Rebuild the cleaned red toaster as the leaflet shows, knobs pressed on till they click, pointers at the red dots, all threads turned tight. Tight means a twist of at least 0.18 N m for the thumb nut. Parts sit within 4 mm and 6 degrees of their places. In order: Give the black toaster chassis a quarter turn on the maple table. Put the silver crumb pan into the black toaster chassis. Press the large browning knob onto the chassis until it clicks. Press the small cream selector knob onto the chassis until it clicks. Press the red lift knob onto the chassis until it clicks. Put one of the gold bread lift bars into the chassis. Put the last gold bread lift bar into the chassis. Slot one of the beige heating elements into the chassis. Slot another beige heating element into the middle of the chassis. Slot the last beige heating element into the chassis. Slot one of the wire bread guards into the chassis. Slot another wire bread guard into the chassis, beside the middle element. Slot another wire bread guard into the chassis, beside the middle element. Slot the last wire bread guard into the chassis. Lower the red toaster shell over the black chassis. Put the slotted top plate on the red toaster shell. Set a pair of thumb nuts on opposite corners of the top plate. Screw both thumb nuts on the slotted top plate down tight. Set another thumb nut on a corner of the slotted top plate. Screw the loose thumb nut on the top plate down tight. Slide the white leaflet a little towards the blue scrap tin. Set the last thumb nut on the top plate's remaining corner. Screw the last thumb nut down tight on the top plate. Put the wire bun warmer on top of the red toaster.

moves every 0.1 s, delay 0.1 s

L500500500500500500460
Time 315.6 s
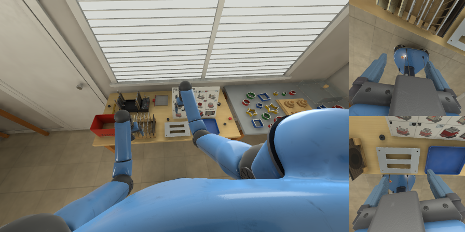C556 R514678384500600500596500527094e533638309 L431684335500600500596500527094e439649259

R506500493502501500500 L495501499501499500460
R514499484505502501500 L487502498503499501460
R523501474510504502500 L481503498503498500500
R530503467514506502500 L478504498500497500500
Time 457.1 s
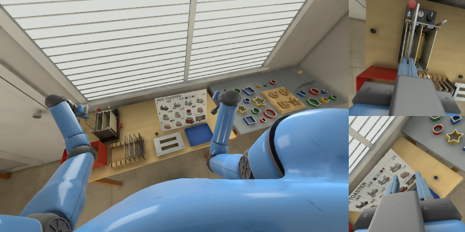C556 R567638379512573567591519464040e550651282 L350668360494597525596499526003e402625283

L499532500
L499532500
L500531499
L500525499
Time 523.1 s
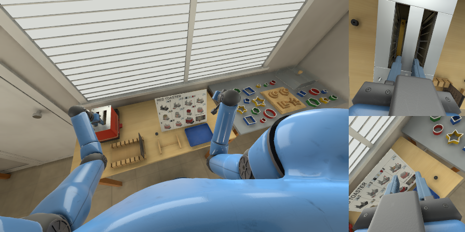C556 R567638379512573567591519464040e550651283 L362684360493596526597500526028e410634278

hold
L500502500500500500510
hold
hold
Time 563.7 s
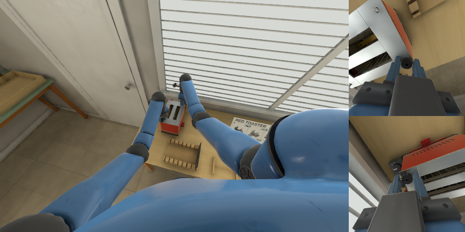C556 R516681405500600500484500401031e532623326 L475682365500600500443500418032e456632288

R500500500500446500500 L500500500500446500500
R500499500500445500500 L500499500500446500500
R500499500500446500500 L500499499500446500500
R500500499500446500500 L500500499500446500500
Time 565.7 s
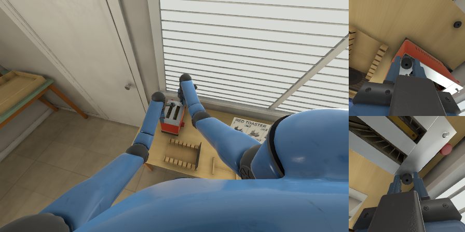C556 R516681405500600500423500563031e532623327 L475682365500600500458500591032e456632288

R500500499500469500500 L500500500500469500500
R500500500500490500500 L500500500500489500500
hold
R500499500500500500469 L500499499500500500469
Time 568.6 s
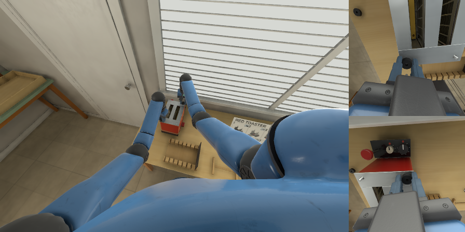C556 R516681405500600500590501457025e532623326 L475682365500600500563500422024e456632288

R499499500500554500500 L499499500500554500500
R499499500500554500500 L499499500500554500500
R499499500500554500500 L499499500500554500500
R499499500500554500500 L499499500500554500500
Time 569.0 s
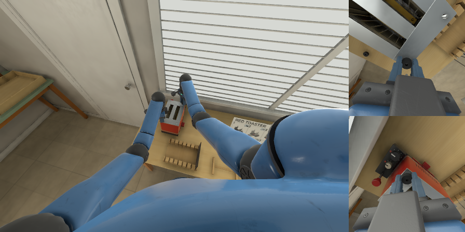C556 R516681405500600501539501408025e532623326 L475682365500600500495500400024e456632288

R499499500500555500500 L499499500500554500500
R499499500500555500500 L499499500500555500500
R499499500500554500500 L499499500500554500500
R499499500500554500500 L499499500500554500500
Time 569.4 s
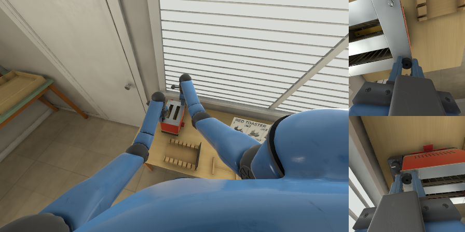C556 R516681405500600500448501415025e532623326 L475682365500600500417500445024e456632288

R499499500500554501500 L499499500500554500500
R499499500500550501510 L499499500500550500510
R499499500500531500506 L499499500500531500507
R499499500500511500500 L499499500500511500500
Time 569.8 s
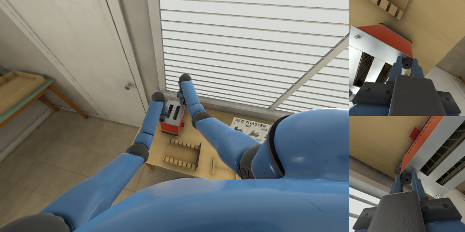C556 R516681405501600500409501458025e532623326 L475682365500600500400500501034e456632288

hold
hold
hold
R501500499500496500500 L501500500500496500500
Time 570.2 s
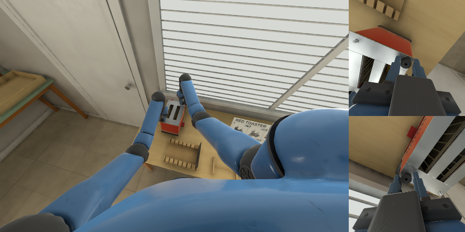C556 R516681405500600500409500457031e532623326 L475682365500600500400500500031e456632288

R501500499500476500500 L501500500500477500500
R501500500500456500500 L501499499500456500500
R500500500500448500500 L500499499500447500500
R500499500500446500500 L500500500500446500500
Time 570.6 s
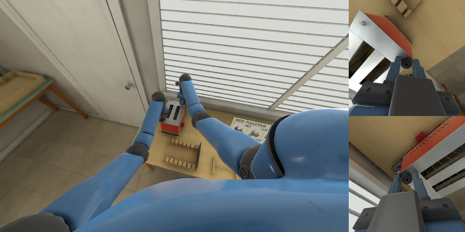C556 R516681405500600500454500411031e532623326 L475682365500600500421500439031e456632288

R499499499500446500500 L499500500500446500500
R500500499500446500500 L500500500500446500500
R500500500500446500500 L500500499500446500500
R500499500500446500500 L500499499500446500500
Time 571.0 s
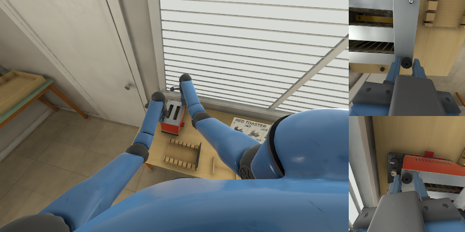C556 R516681405500600500525501403031e532623326 L475682365500600500482500402031e456632288

R500499500500446500500 L500499500500446500500
R500500499500445500500 L500500500500446500500
R500500500500445500500 L500500500500446500500
R500500500500446500500 L500500500500446500500
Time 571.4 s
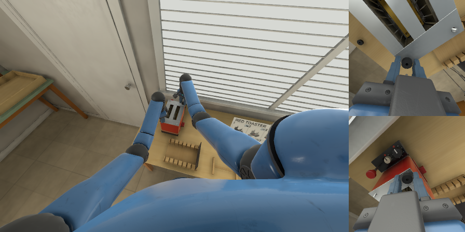C556 R516681405499600500593501464031e532623326 L475682365500600500568500427031e456632288

R500499500500446500500 L500500500500445500500
R500499499500446500500 L501499499500445500500
R500499499500446500500 L501499499500446499500
R500500500500446500500 L500500500500446499500
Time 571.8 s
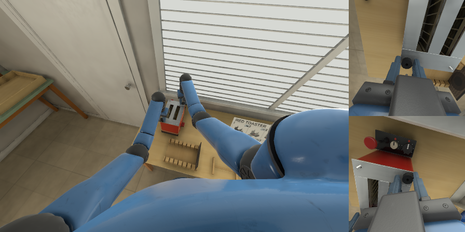C556 R516681405499600500589501545031e532623326 L475682365501600500600499502031e456632288

R500500500500446500500 L499500500500446500500
R500500500500446500500 L500499500500446500500
R500500499500446500500 L500500500500446500500
R500499499501446500500 L500500500500446500500
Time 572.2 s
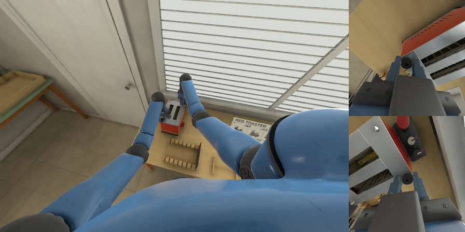C556 R516681405499600499527501596031e532622327 L475682365500600500565500576031e456632288

R500500499501446500500 L500499500500446500500
R500500500500446500500 L500499499500446500500
R500499500500446500500 L500500499500446500500
R500499500500446500500 L500500500500446500500
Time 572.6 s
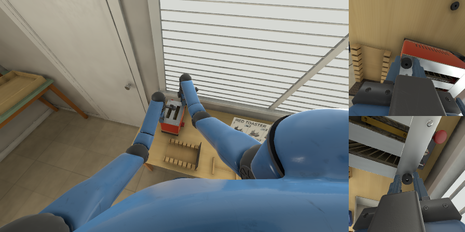C556 R516681405500600499456500590031e532623327 L475682365500600500498500600031e456632288

R500500500500445500500 L500500500500446500500
R500500500501449500500 L500499500500449500500
R500500499501469500500 L500499500500469500500
R500500499500490500500 L500500499501490500500
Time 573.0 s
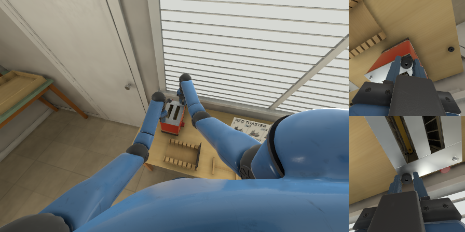C556 R516681405500600500409500541031e532623326 L475682365500600500436500576031e456632288

R500499500 L500500499
R500499500500500500469 L500500500500500500469
hold
hold
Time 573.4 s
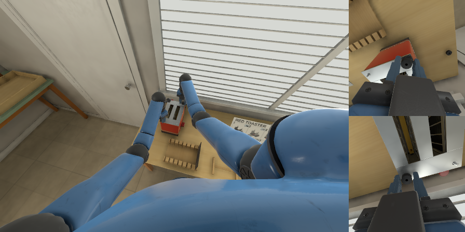C556 R516681405500600500408500540031e532623326 L475682365500600500434499575031e456632288

hold
hold
hold
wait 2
R500499500500523500500 L500499500500523500500
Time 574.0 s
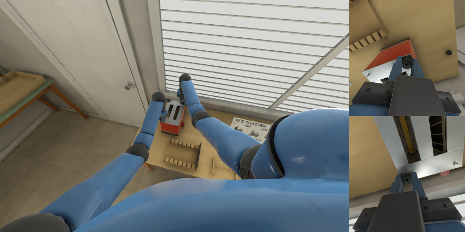C556 R516681405500600500408500540025e532623327 L475682365500600500434500576025e456632288

R500499500500547500500 L500499500500547500500
R500499500500554500500 L499499500500554500500
R500499500500554500500 L499499500500554500500
R500499500500554500500 L499499500500554500500
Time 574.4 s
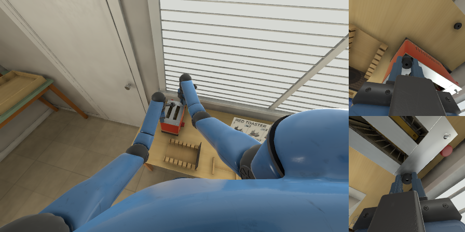C556 R516681405500600500462500592025e532623326 L475682365500600500506500600025e456632288

R500499500500554500500 L499499500500554500500
R500499500500554500500 L499499500500554500500
R500499500500555500500 L499499500500554500500
R500499499500554500500 L500499500500554500500
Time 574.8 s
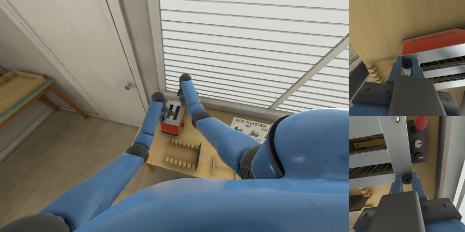C556 R516681405500600500543500590025e532623326 L475682365500600500578500563025e456632288

R500499499500554500500 L500499500500554500500
R499499499500554500500 L500499500500554500500
R499499499500554500500 L500499500500554500500
R499499499500555500500 L500499500500555500500
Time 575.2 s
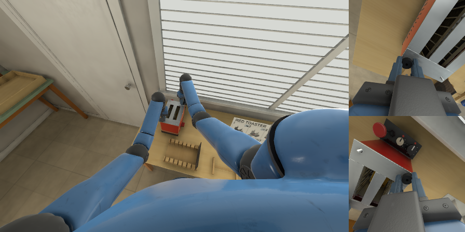C556 R516681405500600500596500529025e532623326 L475682365500600500599500485025e456632288

R499499499500554500500 L500499500500554500500
R499499499500554500500 L500499500500554500500
R499499499500554500500 L500499500500554500500
R499499499500554500500 L500499500500554500500
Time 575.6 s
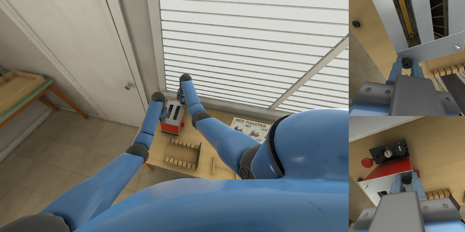C556 R516681405500600500585500448025e532623326 L475682365500600500555499417025e456632288

R499499499500554500500 L500499500500555500500
R499499499500554500500 L500499500500555500500
R499499499500554500500 L500499500500554500500
R499499500500554500500 L500499500500554500500
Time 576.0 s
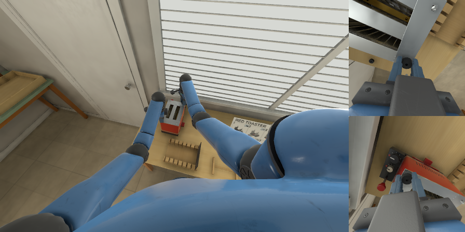C556 R516681405500600500509500400025e532623326 L475682365500600499465499406025e456632288

R499499500500555501500 L500499500500555500500
R499499500500555501500 L500499500500555500500
R499499500500555500500 L500499500500555500500
R500499499500555500500 L500499500500556500500
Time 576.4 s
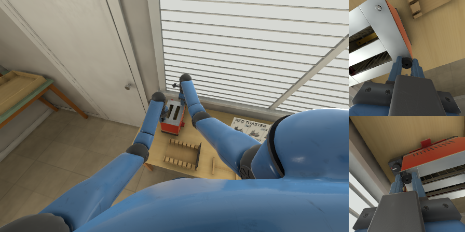C556 R516681405500600500432500427023e532623326 L475682365500600500407500463025e456632288

R500499499500551500500 L500499499500552500500
R500499499500532500500 L500499499500531500500
L499499498500511500500
R500499499500503500500
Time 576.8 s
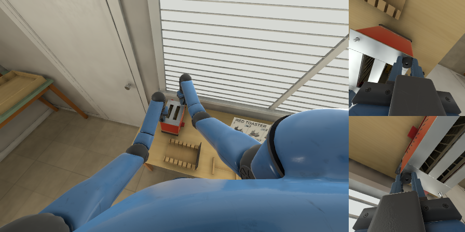C556 R516681405500600500410500457023e532623326 L475682365500600500400500500023e456632288

hold
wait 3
R500498498
hold
hold
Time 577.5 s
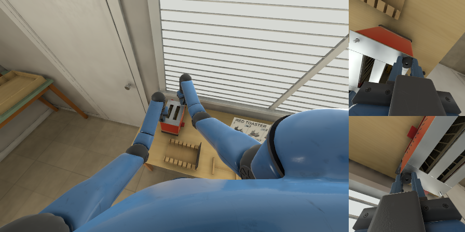C556 R516681404500600500409500457023e532623326 L475682365500600500400500501023e456632287

hold
R500498498500501500510 L499499499499500500510
R500498498500501500508 L499499499500500500508
hold
hold
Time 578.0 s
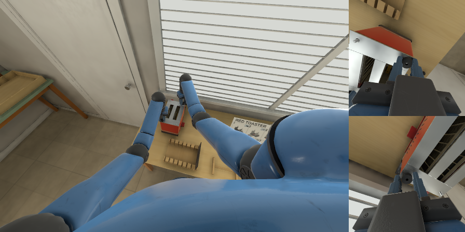C556 R516681404500600500409500458032e532623326 L475682365500600500400500501027e456632288

hold
L500499499
R500500500500496500500 L500500499500497501500
R500500500500478500500 L501500500499479500500
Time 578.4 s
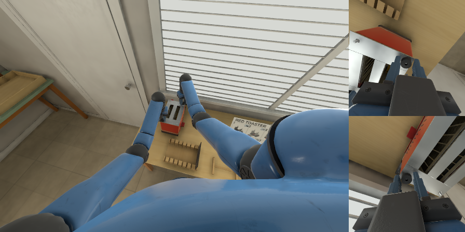C556 R516681404500600500410500456031e532623326 L475682365500600500400500499031e456632288

R500500500500459500500 L501500500499459500500
R500499500500450500500 L500499500500450500500
R500499499500453500500 L500499499500453500500
R500499499500471500500 L499500499500471500500
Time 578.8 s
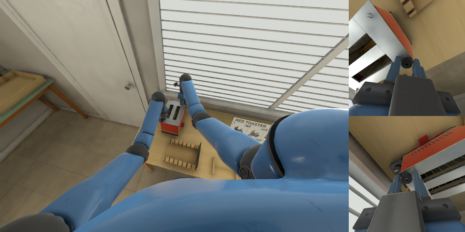C556 R516681404500600500462500407031e532623326 L475682365500600499426500433031e456632288

L500500500
hold
R500500500500500500469 L500499500500500500469
hold
hold
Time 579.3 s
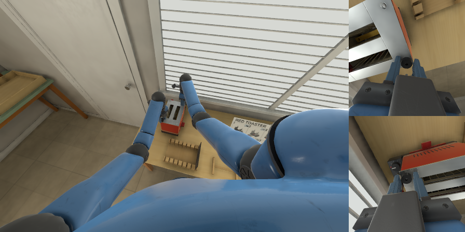C556 R516681404500600500466500406031e532623326 L475682365500600499429500430031e456632288

hold
hold
hold
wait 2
R500499499500514500500 L500500499500514500500
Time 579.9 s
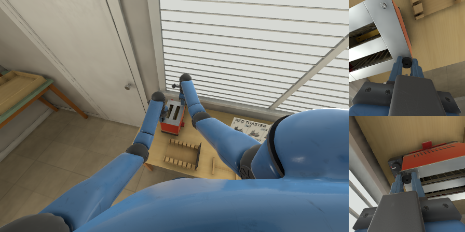C556 R516681405500600500466500406023e532623326 L475682365500600499429500430023e456632288

R500499499500527500500 L500500499500527500500
R500499499500533500500 L500500499500533500500
R500499499500532500500 L500500499500531500500
R500499499500520500500 L500500499500520500500
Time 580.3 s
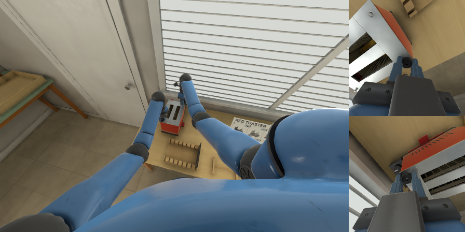C556 R516681404500600500430500429025e532623326 L475682365500600500406500465025e456632288

hold
hold
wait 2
R499499499500501500511 L500500499500501500512
hold
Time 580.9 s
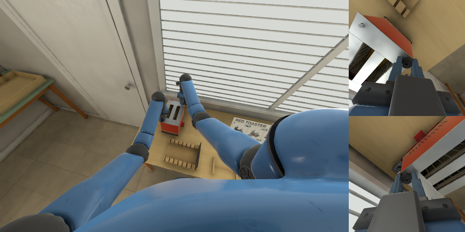C556 R516681404500600500426500433025e532623326 L475682365500600500404500471025e456632288

hold
hold
R500494499 L500492500
R501485500 L500480500
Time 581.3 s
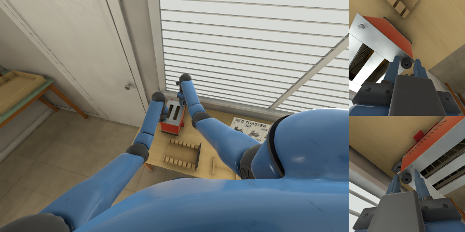C556 R516681404500600500425500433036e532624326 L475682365500600499404500471037e456632288

R501475500 L492477497500497500510
R500468500 L477485492500490500500
R499466500 L464495488500485500500
R499468499 L457501486500483500500
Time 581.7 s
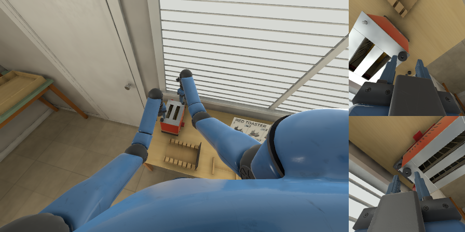C556 R516669404500600501425500433036e531622327 L468674363500600500408500462047e452634286

R499474499 L453506485500482500500
R500482500 L452509485500482501500
R500489500 L452511485500482501500
L452513485500482500500
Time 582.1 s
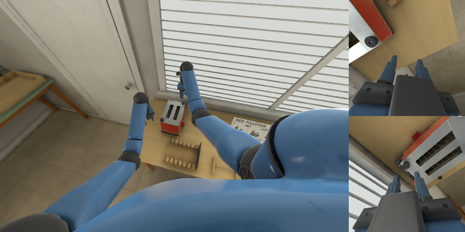C556 R516659404500600501425500433036e532620328 L445678356500600500424500435047e443640278

L453514484499482500500
L453514483499482501500
L453515482500483501500
L453516481500483500500
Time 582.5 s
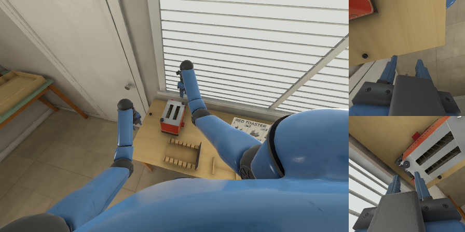C556 R516658404500600500425500433036e532620328 L424684348500600500444500417047e436644272

L453516481500483500500
L454516480500483501500
L455516479500483501500
L455516479500483501500
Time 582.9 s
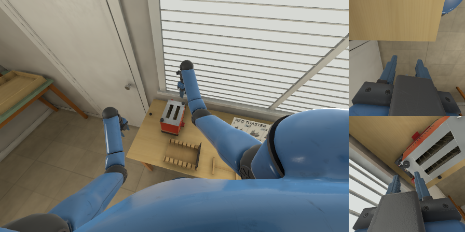C556 R516658404500600500425500433036e532620329 L405691341500600500465500406047e429646266

L455517478500483500500
L456517477500484500500
L456517476500483501500
L456517476500483501500
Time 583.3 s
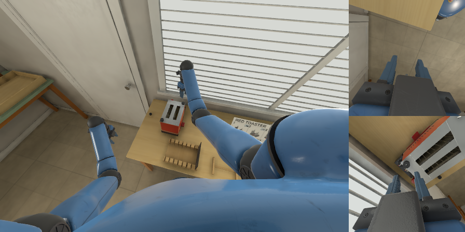C556 R516658404500600500425500433036e532620328 L385698331500600500491500400047e424646261

L457517476500483501500
L458516476500483501500
L458517475500482500500
L458517475500482500500
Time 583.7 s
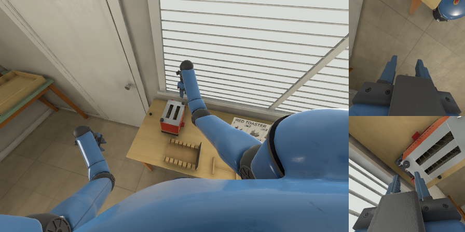C556 R516658404500600500425500433036e531620329 L364707319501600500521500402047e416645259

L460516477500483501500
L465514480500484501500
L472511486500488501500
L481508491500494501500
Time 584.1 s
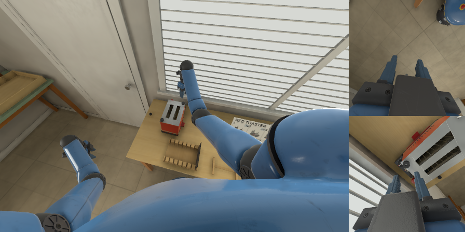C556 R516658404500600500425500433036e532620329 L349714311500600500542500409047e408642259

R501500500 L489504495
L496501498500499500500
hold
hold
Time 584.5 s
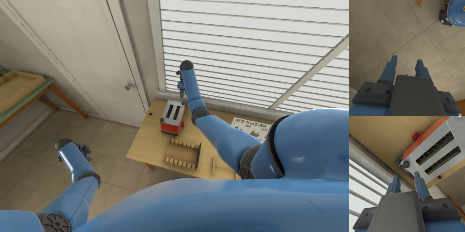C556 R516659404500600500425500433036e532620328 L345715309500600500546500411047e406641260

hold
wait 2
R500500501
hold
hold
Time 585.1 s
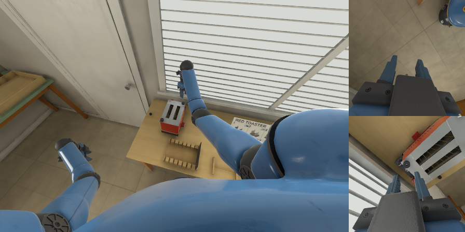C556 R516659405500600500425500433036e532620329 L345715309500600500546500411047e406641260

hold
B501501498
B502501490
B503502479
B504503468
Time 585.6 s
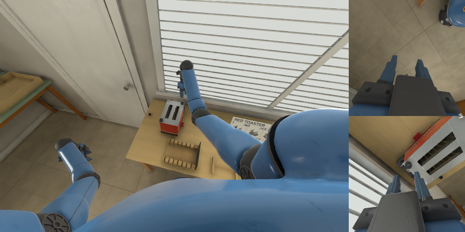C556 R516658405500600501425500433036e532620329 L345715309500600500546500411047e406641260

B505504458
B507504449
B508505441
B509506435
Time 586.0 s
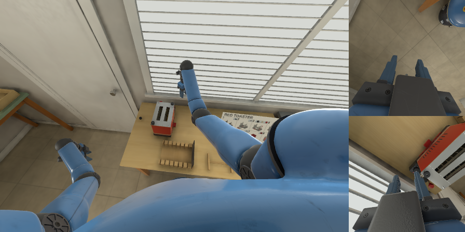C556 R516659405500600500425500433036e529620329 L345715309500600500546500411047e406641257

B509507430
B510507425
B510507423
B510506424
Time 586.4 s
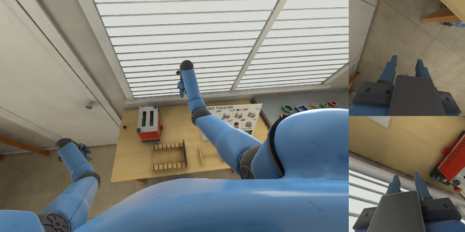C556 R516659405500600500425500433036e529620329 L345715309500600500546500411047e406641256

B510506425
B510506428
B509506432
B509506438
